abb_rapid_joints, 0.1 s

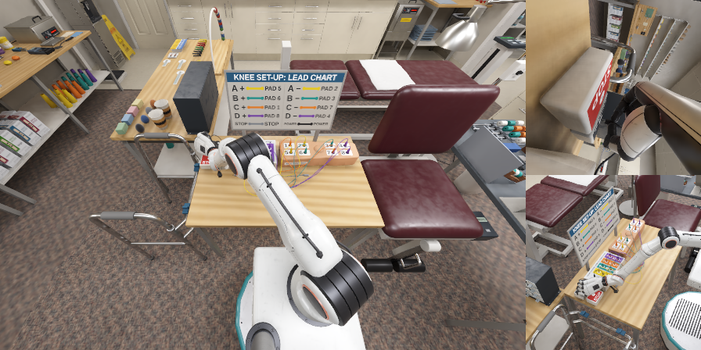R joints -35 68 74 19 -43 -66, 823 458 71, 91 -14 -39, 18 98 7, 0, tips 26 53 154, 26 79 156, 9 64 88, -14 62 79, -31 59 72. Torso joints 562. Base. Head 0 54. Camera 15 159 858, 58 0 -81, 0 -100 0
MoveAbsJ [-35.0,68.0,74.2,19.4,-42.7,-66.4], vmax, fine, tool0;
g_MoveTo 0.0;
Set_thumb [25.8,53.1,154.5];
Set_index [26.1,78.7,156.5];
Set_middle [9.2,64.4,88.4];
Set_ring [-14.1,61.6,78.7];
Set_little [-31.4,59.5,71.6];
Set_torso [562.0];
Set_base [0.0,0.0,0.0];
Set_head [0.1,54.5];

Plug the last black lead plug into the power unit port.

MoveAbsJ [-34.9,68.2,74.2,19.3,-42.8,-66.3], vmax, fine, tool0;
Set_thumb [27.8,64.1,149.5];
Set_index [28.1,68.7,151.5];
Set_middle [9.2,64.4,88.6];
Set_ring [-15.1,61.6,78.7];
Set_little [-30.6,59.2,71.2];
